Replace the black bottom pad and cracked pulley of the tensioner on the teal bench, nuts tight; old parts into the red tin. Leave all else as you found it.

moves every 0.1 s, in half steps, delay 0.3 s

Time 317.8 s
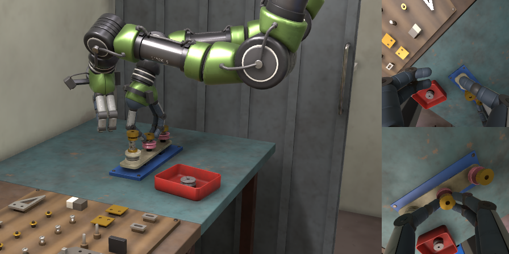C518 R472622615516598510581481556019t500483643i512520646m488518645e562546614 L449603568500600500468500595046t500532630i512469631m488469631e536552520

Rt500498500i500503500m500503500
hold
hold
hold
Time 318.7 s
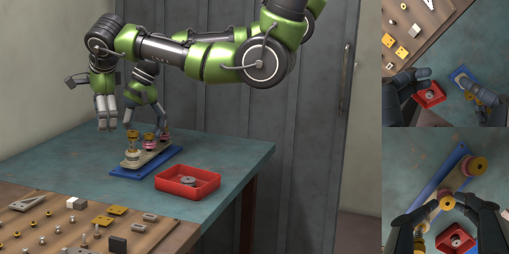C518 R472622616516598508589482541029t500478643i512525646m488524646e564546614 L450603569500600500468500595046t500532630i512469631m488469631e536552520

R506498498497348500500
R507496499497348500500t500498501m500501500
R507496499499348498500
R506496500499348498500t500497501i500501500m500502500
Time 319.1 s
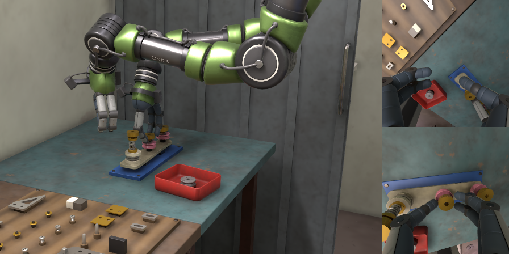C518 R473622615505598518529481594031t500477643i512526646m488524646e560544615 L450603569500600500468500595046t500532630i512469631m488469631e536552520

R507498502499350498500t500497501
R507498502499350498500t500497501
R505498503500350500500
R505498503502348499500
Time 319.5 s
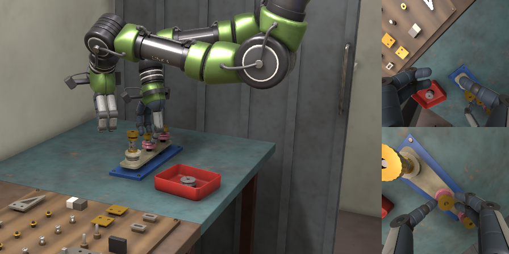C518 R473622616489598515445482581033t500475644i512526646m488525646e553540615 L450603569500600500468500595046t500532630i512469631m488469631e536552520

R504498505502348499500
R501496504502348499500
R501498504502348499500
R501498504502348499500
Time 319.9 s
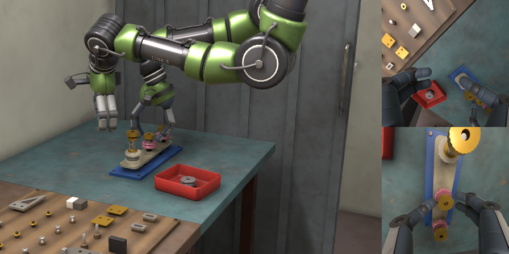C518 R474622616481598501402481508037t500473645i512526646m488526646e549538614 L450603569500600500468500595046t500532630i512469631m488469631e536552520

R501498504502348499500
R500498503503348500500
R498498501503348500500
R498498501501348502500
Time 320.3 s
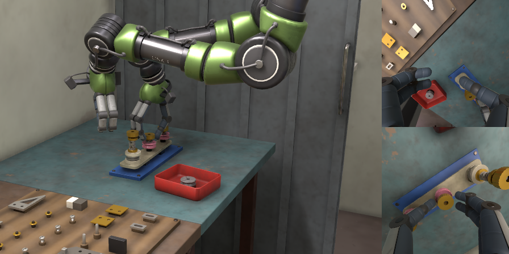C518 R473622616487598487432482429037t500473645i512527646m488526646e552539611 L450603569500600500468500595046t500532630i512469631m488469631e536552520

R498498501501350502500
R499498498501350502500
R499498498501356502500t500504500i500496500m500497500
R499498498501388502500t500511500i500489500m500489500
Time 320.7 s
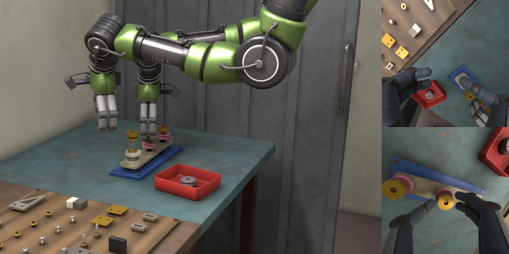C518 R473622616503598482514482403037t500473645i512527646m488526646e558543611 L450603569500600500468500595046t500532630i512469631m488469631e536552520

R498498501501428502500t500511497i500492498m500492498
R501498502501466502500t500502500i500498500m500499500
Rt500510497i500491498m500493498
R503498500t500527487i500477491m500478492
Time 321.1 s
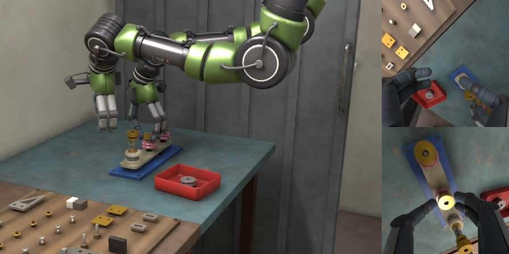C518 R472622616515598490581482445030t500477645i512523646m488523646e563546612 L450603569500600500468500595046t500532630i512469631m488469631e536552520

Rt500540474i500466483m500466484
Rt500540472i500465481m500465482
Ri500464481m500464482
R506498500500526500500
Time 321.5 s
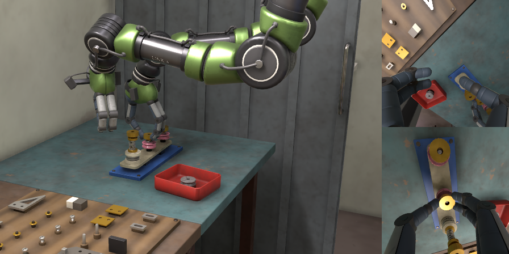C518 R472622616516599493589483457020t500482644i512519646m488520646e564547612 L450603569500600500468500595046t500532630i512469631m488469631e536552520

R507498502500574500500t500538474m500464481
R507498502500618500500
R508498503500642500500
R508498501500650500500
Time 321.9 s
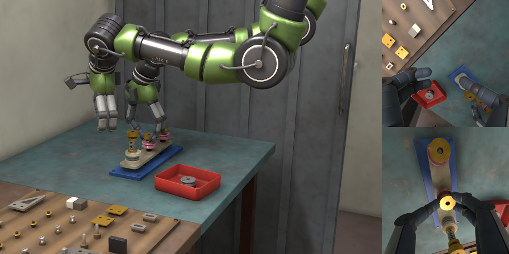C518 R472622616515599492587483455018t500484643i512519646m488519646e564547612 L449603569500600500468500595046t500532630i512469631m488469631e536552520

R508498501500652500500
R509498498500654500500
R507496496502654499500
R507496496502654499500
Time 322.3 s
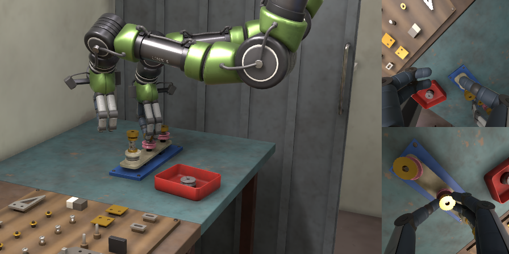C518 R473622617506598483534482408018t500483643i512519646m488519646e560544611 L450603569500600500468500595046t500532630i512469631m488469631e536552520

R506498495500654497500
R505496493499654498500
R502496493499654498500
R502496493499652498500
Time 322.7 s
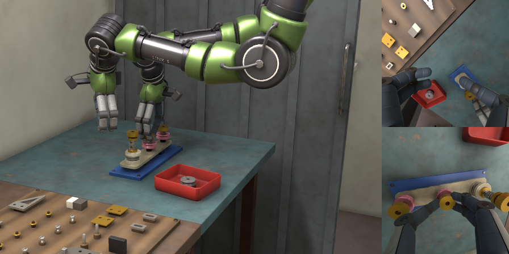C518 R474622617488598486440482422018t500483643i512518646m488519646e552540611 L450603569500600500468500595046t500532630i512469631m488469631e536552520

R499496493499652498500
R498496494499652498500
R498496494499654498500
R496496495498654501500
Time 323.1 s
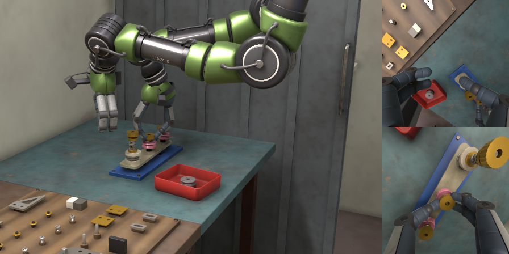C518 R474622616482598498403482487018t500483643i512518646m488519646e550538613 L450603569500600500468500595046t500532630i512469631m488469631e536552520

R495496497498654501500
R493496498498654501500
R494496500498654501500
R494496502498654501500
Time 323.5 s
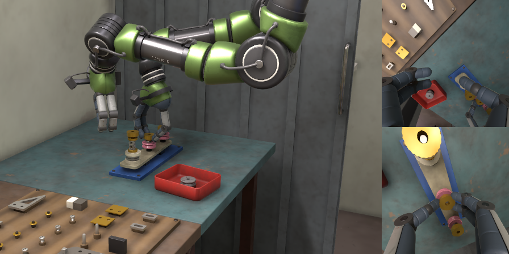C518 R474622615488598513429482568018t500483643i512518646m488519646e551539615 L450603569500600500468500595046t500532630i512469631m488469631e536552520

R495496504500654503500
R495496504500654503500
R497496505500654503500
R497496505498632504500t500521490i500480492m500480492
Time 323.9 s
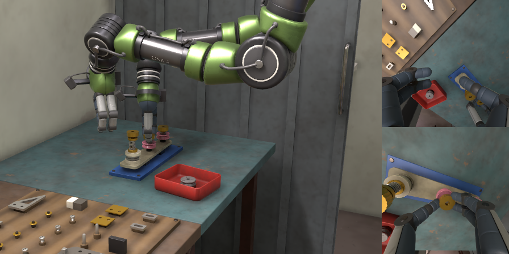C518 R473622615502598518508482598018t500483643i512518646m488519646e557543615 L450603568500600500468500595046t500532630i512469631m488469631e536552520

R498496504500594503500t500501500i500499500m500499500
R501496502500552503500t500499500i500501500m500501500
R501498502501524502500t500498500i500503500m500502500
R501498502501508502500t500498500i500503500m500503500
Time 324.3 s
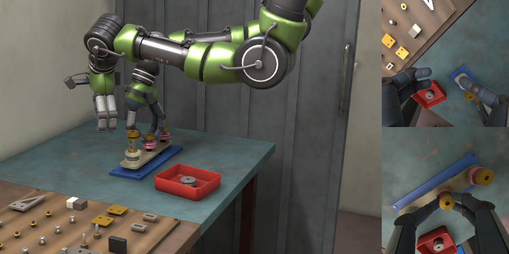C518 R472622615515598510581482556019t500483643i512519646m488519646e563546614 L449603568500600500468500595046t500532630i512469631m488469631e536552520

Rt500495500i500506500m500505500
Rt500493501m500505500
hold
R504500499500492500500
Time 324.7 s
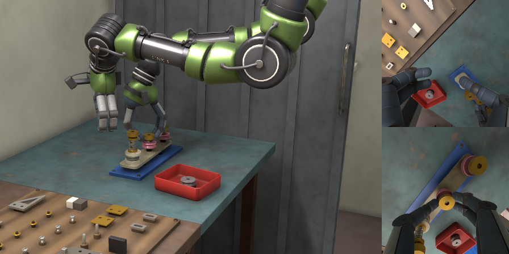C518 R472622616516598506592483536026t500479644i512522646m488522646e564546614 L450603569500600500468500595046t500532630i512469631m488469631e536552520

R506500498500450500500
R506502498500402500500t500499501
R506500498500368500500
R505500496500354500500
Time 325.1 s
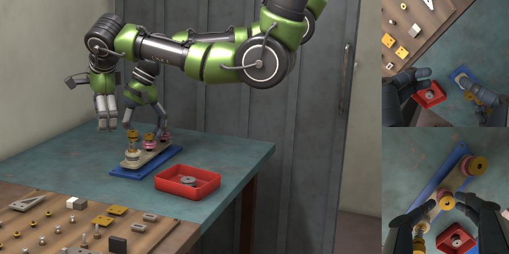C518 R472622616516598507591483537037t500473645i512526646m488527646e564547614 L450603569500600500468500595046t500532630i512469631m488469631e536552520

R505498496498348501500
R505498496497348500500
R506498498497348500500
R508498501499348498500
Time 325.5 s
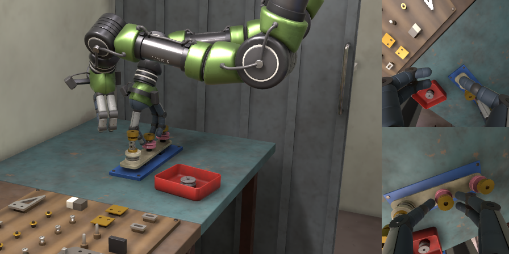C518 R473623616509598516550482585038t500472646i512527646m488527646e561545615 L450603569500600500468500595046t500532630i512469631m488469631e536552520

R508496501499348498500
R507496502499348498500
R507498502499350498500
R505498503500350500500
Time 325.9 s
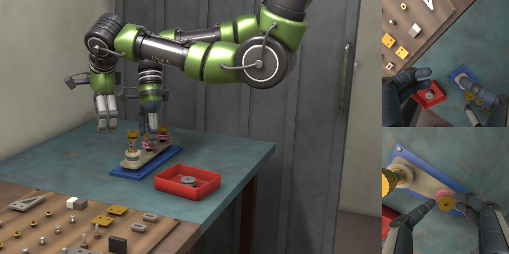C518 R473623616493598517465482592038t500472646i512527646m488527646e554541616 L450603569500600500468500595046t500532630i512469631m488469631e536552520

R505498503502350499500
R504496505502348499500
R501496504502348499500
R501498504502348499500
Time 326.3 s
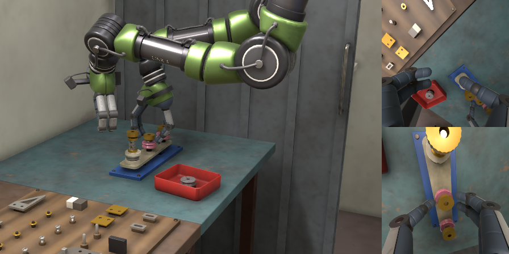C518 R474623616483598505406482530038t500472646i512527646m488527646e550538614 L450603569500600500468500595046t500532630i512469631m488469631e536552520

R501498504502348499500
R500498503502348499500
R500498503502348499500
R498498501501348502500
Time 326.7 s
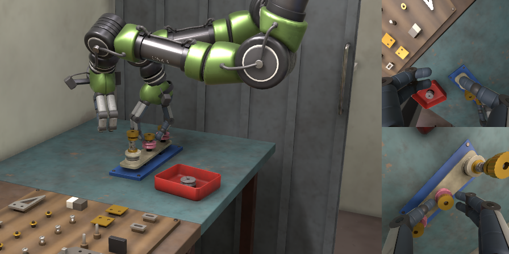C518 R473622616486598488425482437038t500472646i512527646m488527646e552539611 L450603569500600500468500595046t500532630i512469631m488469631e536552520

R498498501501348502500
R498498501501348502500
R497498500501350502500
R499498498501356502500t500505500i500496500m500496500
